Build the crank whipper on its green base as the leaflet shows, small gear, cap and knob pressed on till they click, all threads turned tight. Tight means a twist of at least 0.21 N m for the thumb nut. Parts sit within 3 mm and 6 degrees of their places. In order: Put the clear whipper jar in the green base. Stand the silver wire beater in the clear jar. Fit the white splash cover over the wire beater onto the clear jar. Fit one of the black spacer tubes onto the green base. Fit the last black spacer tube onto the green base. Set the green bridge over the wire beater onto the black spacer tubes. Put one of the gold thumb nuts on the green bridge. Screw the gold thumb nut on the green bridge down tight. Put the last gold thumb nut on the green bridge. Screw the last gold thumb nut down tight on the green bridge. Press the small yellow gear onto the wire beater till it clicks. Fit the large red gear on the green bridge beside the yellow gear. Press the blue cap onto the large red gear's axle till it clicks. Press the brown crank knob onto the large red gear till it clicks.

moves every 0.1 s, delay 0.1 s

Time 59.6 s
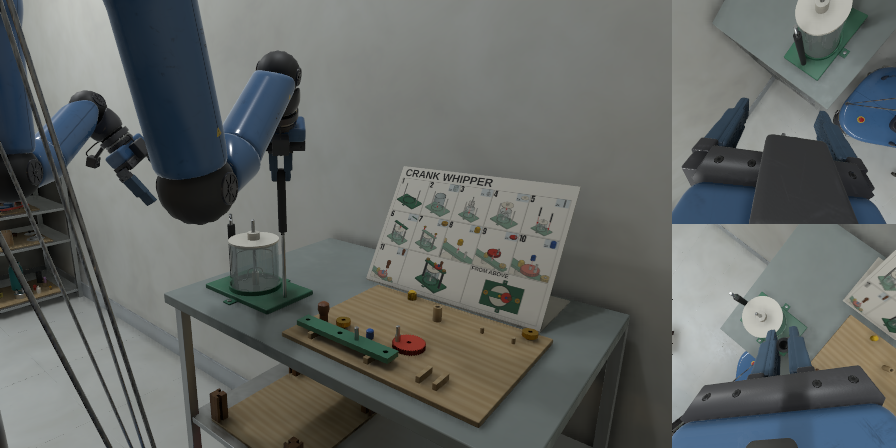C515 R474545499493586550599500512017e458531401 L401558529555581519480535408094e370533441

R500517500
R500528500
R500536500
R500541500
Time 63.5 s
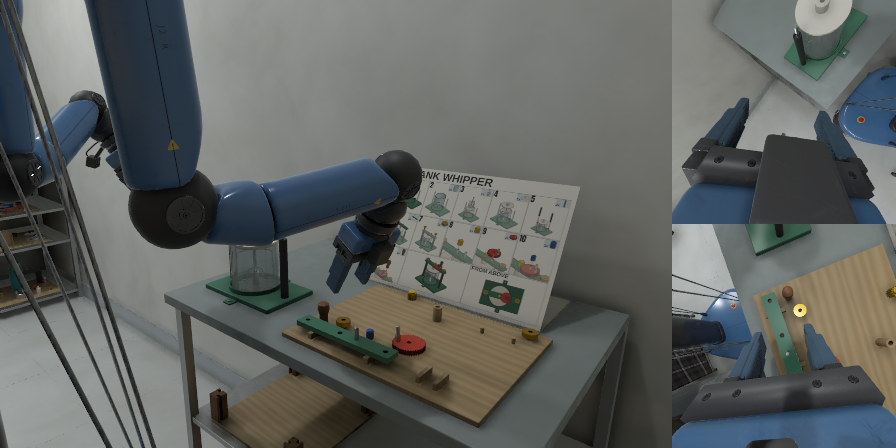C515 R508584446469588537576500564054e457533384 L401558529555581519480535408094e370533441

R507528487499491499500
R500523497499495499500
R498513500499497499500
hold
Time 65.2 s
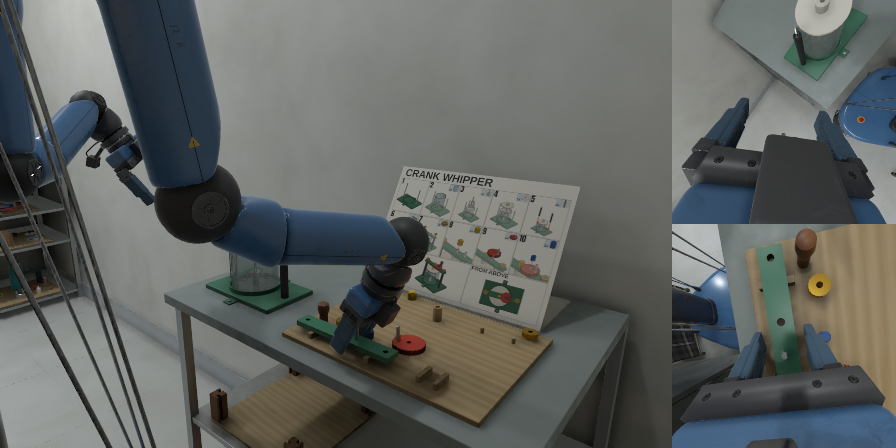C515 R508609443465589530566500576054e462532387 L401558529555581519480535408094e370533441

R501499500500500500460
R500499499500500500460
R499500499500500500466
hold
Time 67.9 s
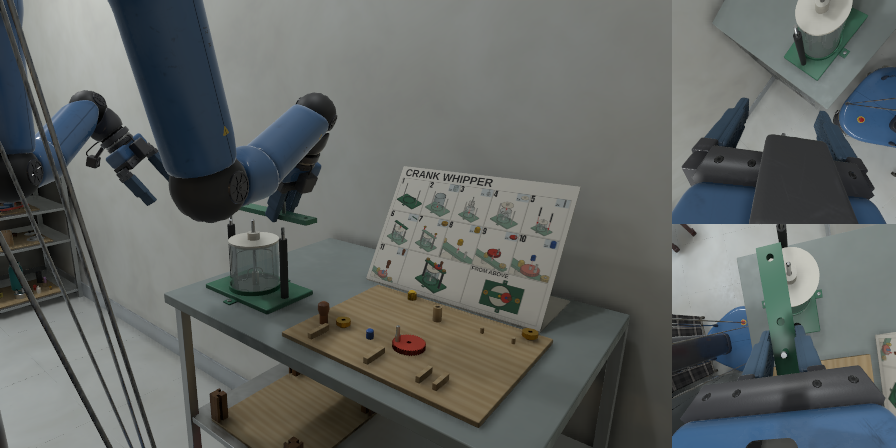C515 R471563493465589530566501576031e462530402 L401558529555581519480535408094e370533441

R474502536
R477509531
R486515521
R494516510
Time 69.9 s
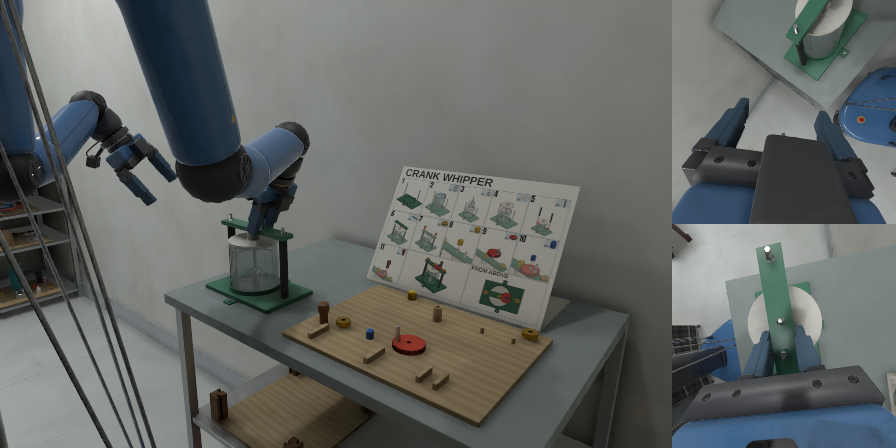C515 R459577510465589530566500576031e461526414 L401558529555581519480535408094e370533441

hold
hold
hold
R500500500500500500517
hold
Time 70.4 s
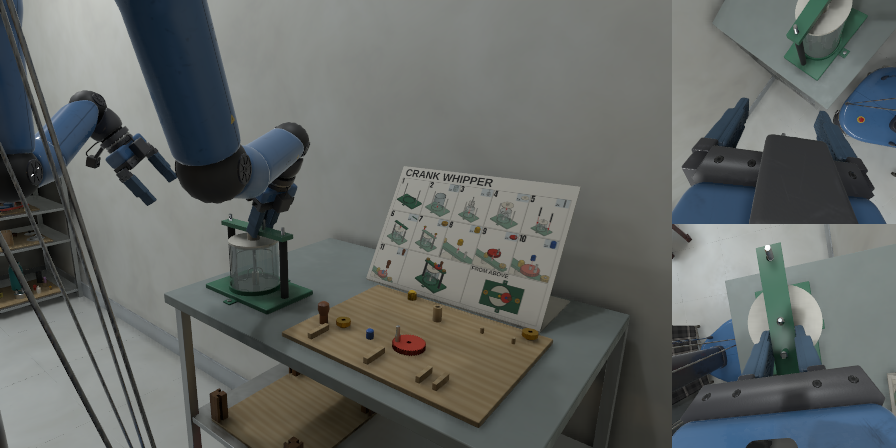C515 R459578509465589530566500575031e461527414 L401558529555581519480535408094e370533441

hold
hold
R500500500
hold
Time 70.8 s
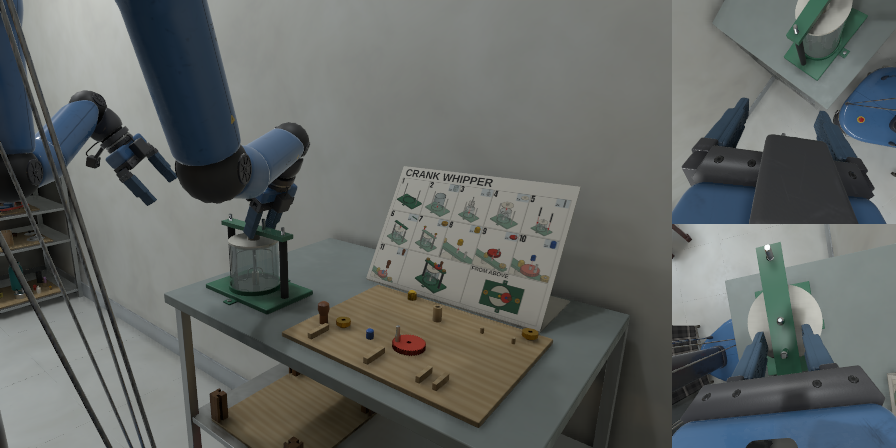C515 R459578509465589530566500576048e461527414 L401558529555581519480535408094e370533441

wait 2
R504490497500501500500
R510480492500502500500
R520474486498506499500
R530471480496511498500
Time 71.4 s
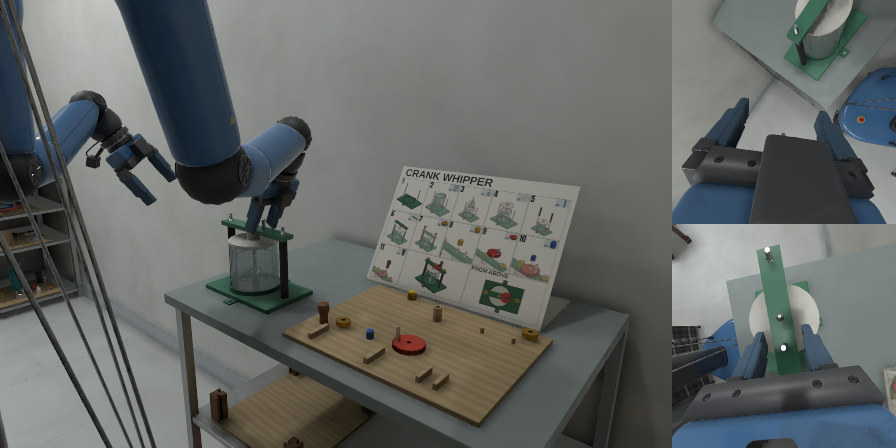C515 R461573508465589531567500574048e461527413 L401558529555581519480535408094e370533441

R537475476495514498500
R542482474495516498500
R545488474496517498500
R547492474496517498500
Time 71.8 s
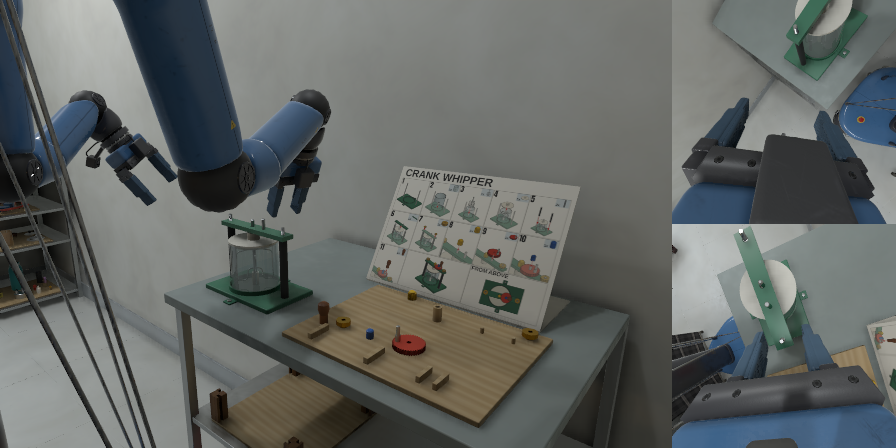C515 R477563498474591531580502559048e463528408 L401558529555581519480535408094e370533441

R548496474497517498500
R548498474497517498500
R548500474497518498500
R548502474498518498500
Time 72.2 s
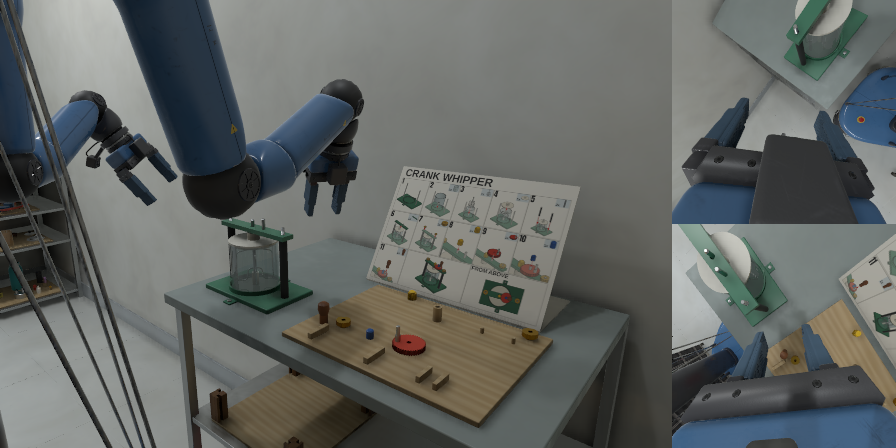C515 R498560487485593532593502536048e466529403 L401558529555581519480535408094e370533441

R548504474499517497500
R548504475499517497500
R548505476500518498500
R548506476500518498500
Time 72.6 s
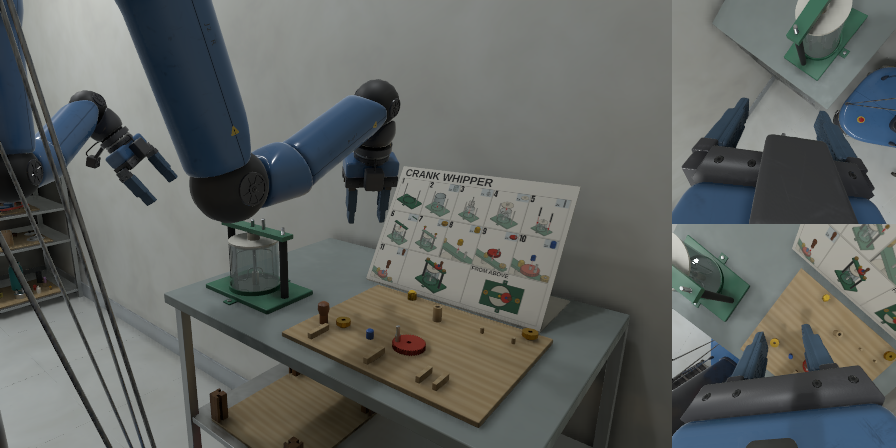C515 R519562475497594533599500510048e469530400 L401558529555581519480535408094e370533441

R548507476501517497500
R548508476501517497500
R548509477502518498500
R548510478503518498500
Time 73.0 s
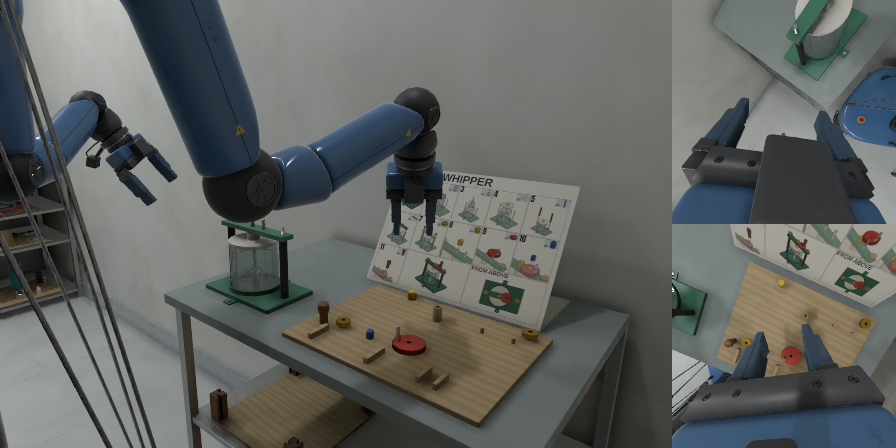C515 R541565465509594533599497483048e474529398 L401558529555581519480535408094e370533441

R547511478503518498500
R547512478503518498500
R548513480504518497500
R548516481505518497500
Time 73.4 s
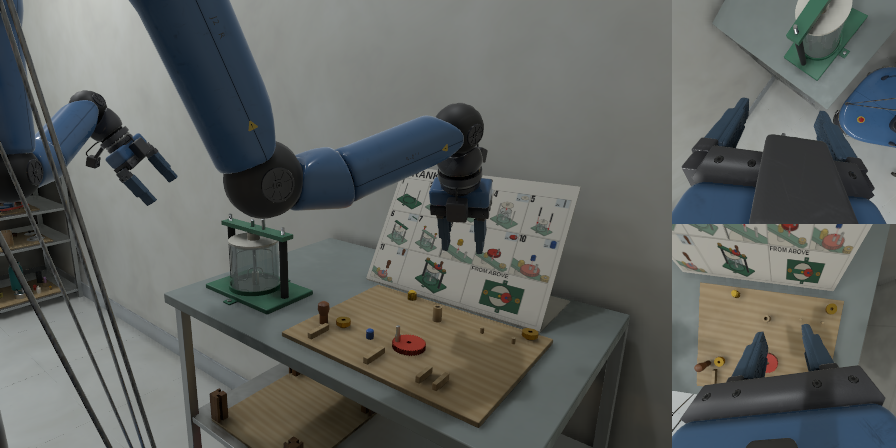C515 R562570455520592534590497457048e481527397 L401558529555581519480535408094e370533441

R547519484506518498500
R544521488506518498500
R533521495505514498500
R520518500503510498500
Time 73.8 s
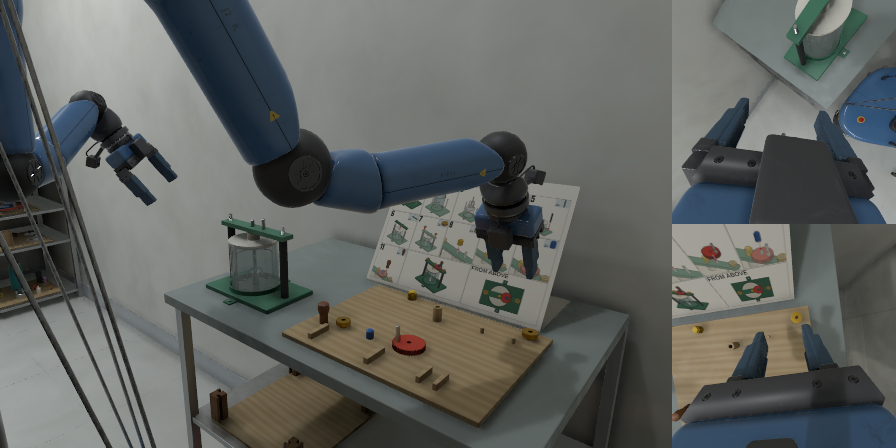C515 R583578448532588534575499434048e490523397 L401558529555581519480535408094e370533441

R509510502
R502502502501501499500
hold
hold
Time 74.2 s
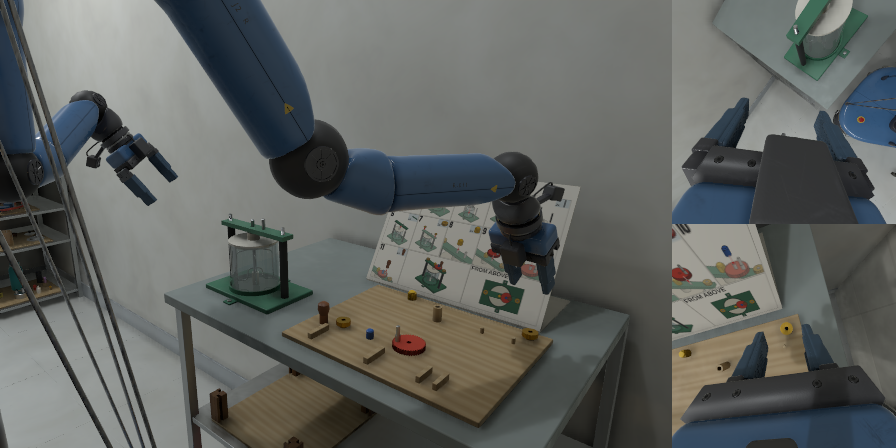C515 R589583448536587534568500427048e494521398 L401558529555581519480535408094e370533441

hold
hold
R500502500 L500502500
R499509500e499509500 L500509500e500509500
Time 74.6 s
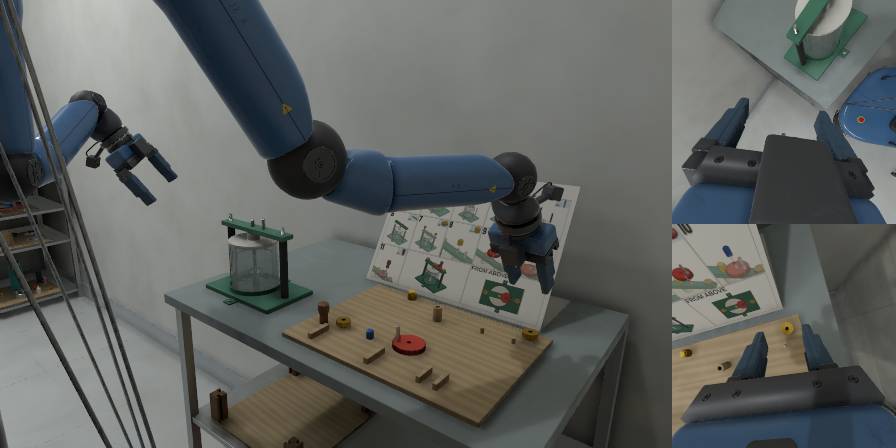C515 R588583448536587534568500427048e494522398 L401558529555581519480535408094e370533441

R499517500e499518500 L500517500e500518500
R499522500e500522500 L500522500e500522500
R501523501e501520501 L500524500e500521499
R501523500e501520501 L500523500e500520499
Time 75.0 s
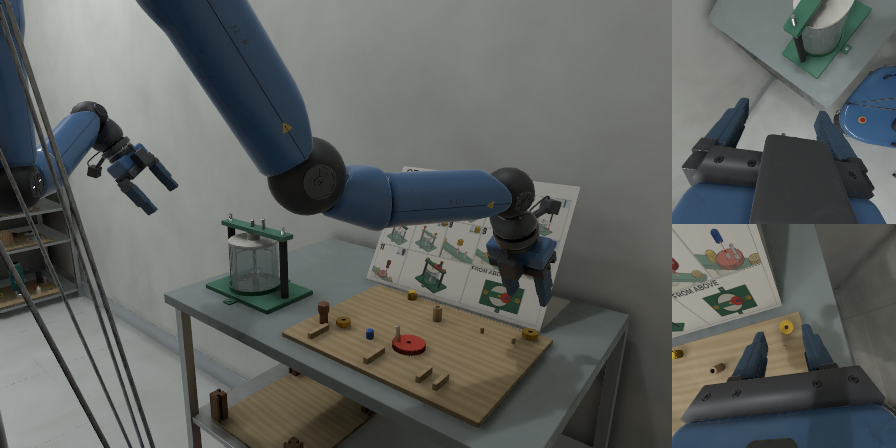C515 R588590448536587534569500427048e494528398 L401565529555581519480535408094e370539441

R500518500e499520500 L500518500e500520500
R499510500e498518500 L500510500e500517502
R499503500
hold
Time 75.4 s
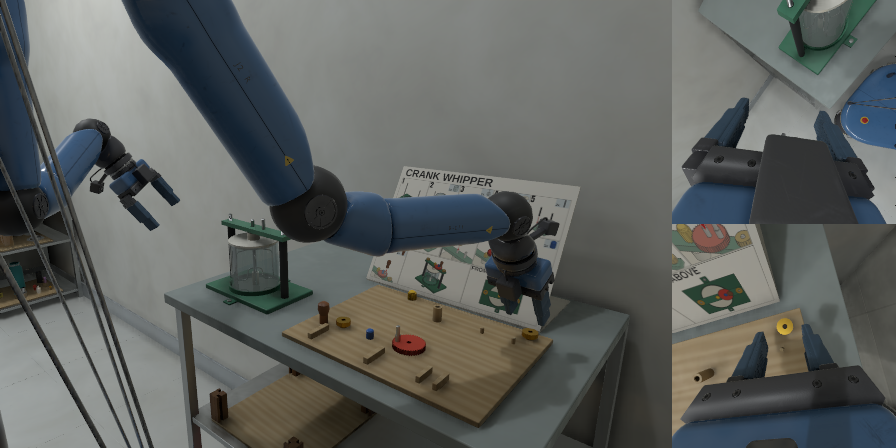C515 R588598448536587534569500427048e493536398 L401573529555581519480535408094e370547441

L499500500
hold
hold
R504509503
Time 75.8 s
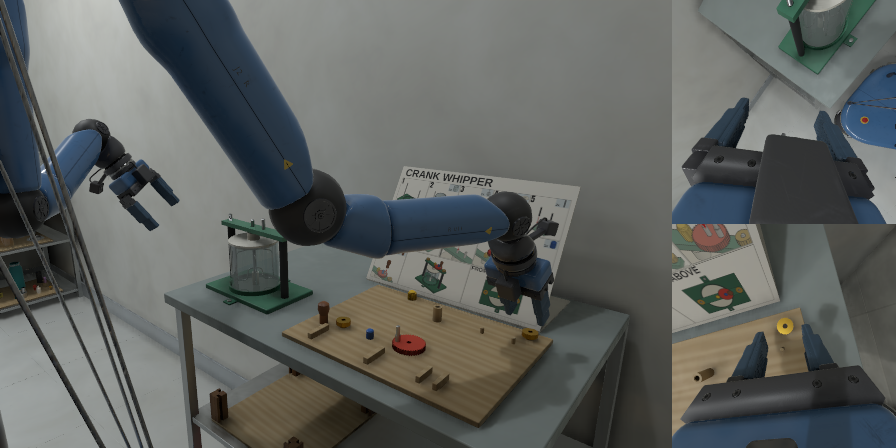C515 R588598448536587534569500427048e493537398 L401573529555581519480535408094e370548442

R508517506
R509522508
R509522508
R506515506
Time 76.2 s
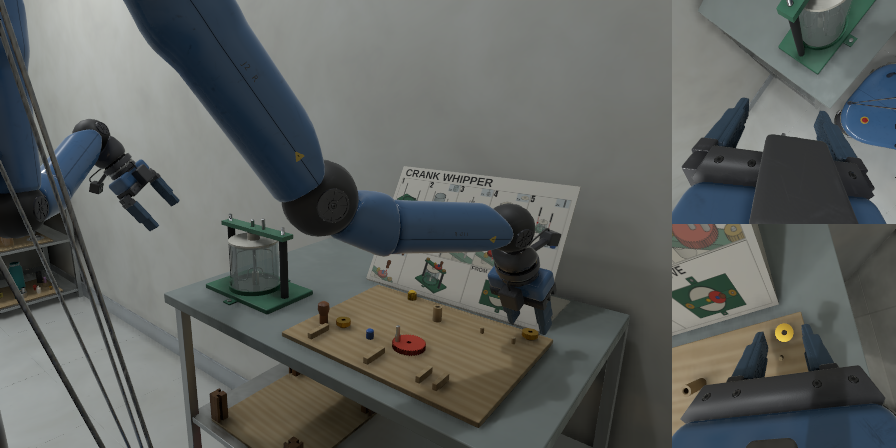C515 R591605450536587534569500427048e498533400 L401573529555581519480535408094e370548442

R503506503
R501502501
hold
hold
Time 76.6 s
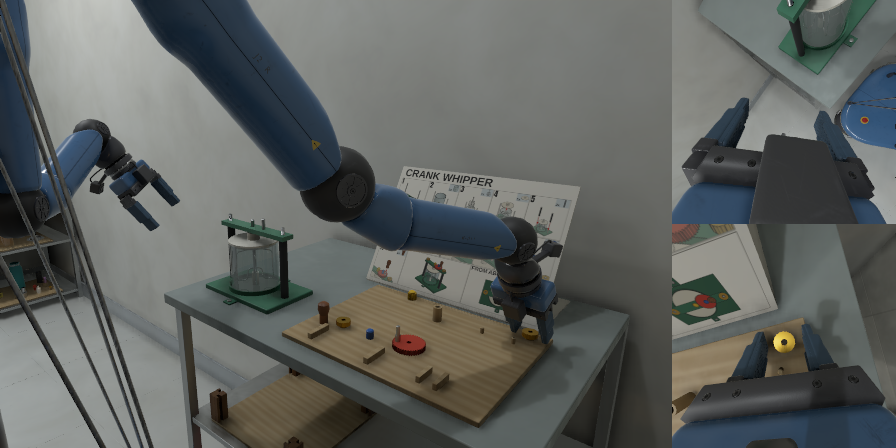C515 R593609452536587534569500427048e503530403 L401573529555581519480535408094e370548442

R500499500499501500460
R500500500499501500460
R500500500500500500460
R500500499501500500460
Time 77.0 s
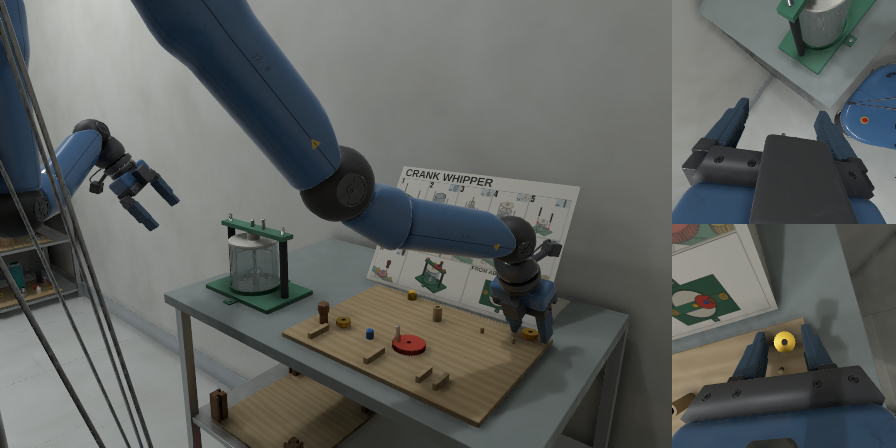C515 R593609452537587533568500427040e503530403 L401573529555581519480535408094e370548442

R500499499
hold
hold
hold
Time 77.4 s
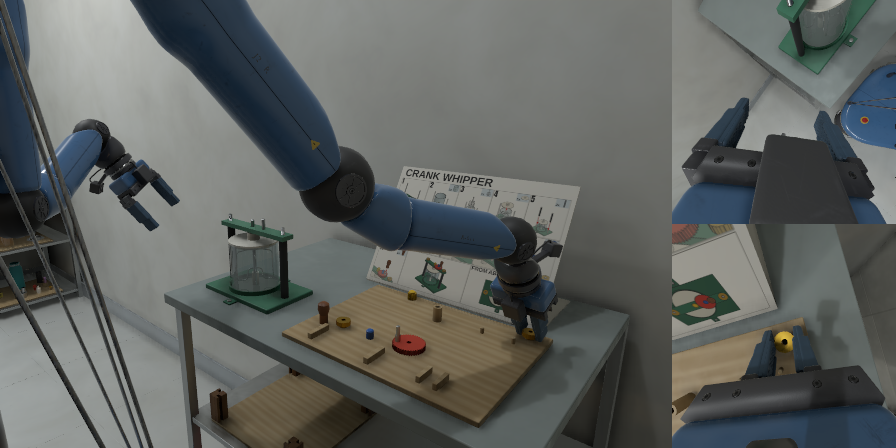C515 R593609452536587534568500427026e502530403 L401573529555581519480535408094e370548442

R498491501499498500500
R495481503500497500500
R485474508500493500500
R473470514500490500500
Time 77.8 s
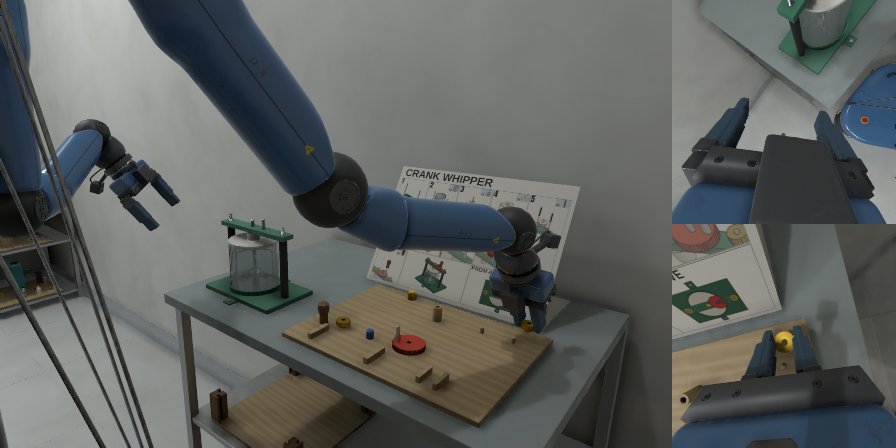C515 R591604453535587535571500429026e500532402 L401573529555581519480535408094e370548442

R463472519500488500500
R458476522500488500500
R457479523500488500500
R456481523500489500500
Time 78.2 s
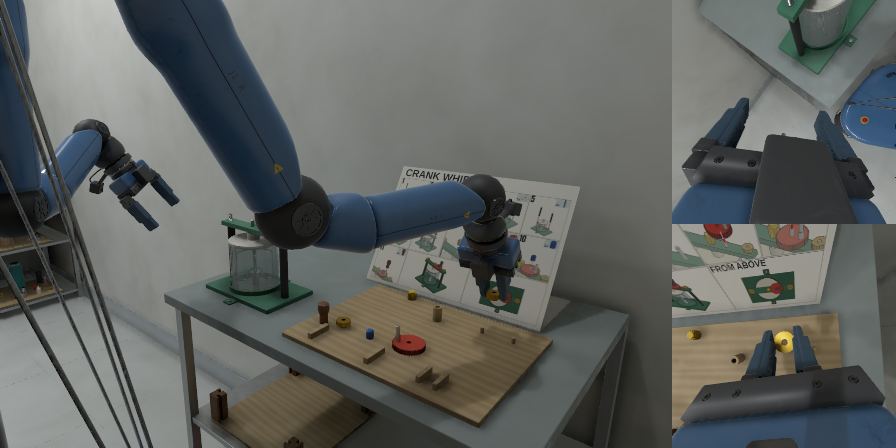C515 R575592461529587540582499443026e489539400 L401573529555581519480535408094e370548442

R455482523500489501500
R455483524501489501500
R455484524501489501500
R454485524500489500500
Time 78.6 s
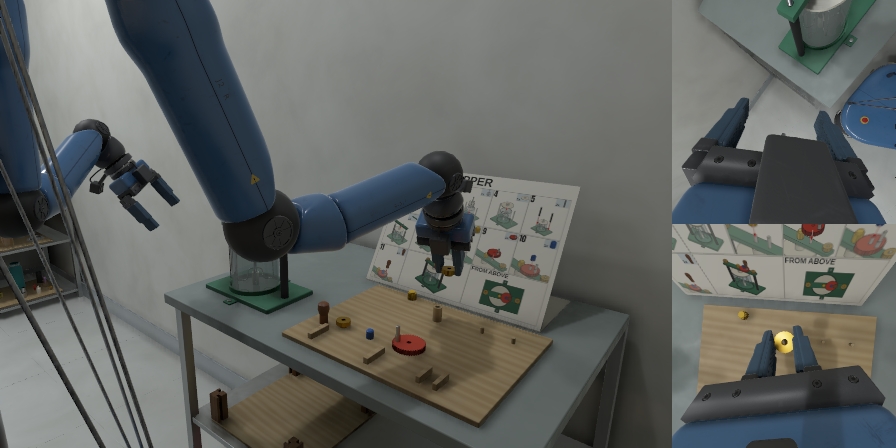C515 R555584471522587545590500457026e478542399 L401573529555581519480535408094e370548442

R454485524500489500500
R454486524500489501500
R454486524500490501500
R454487523500490500500
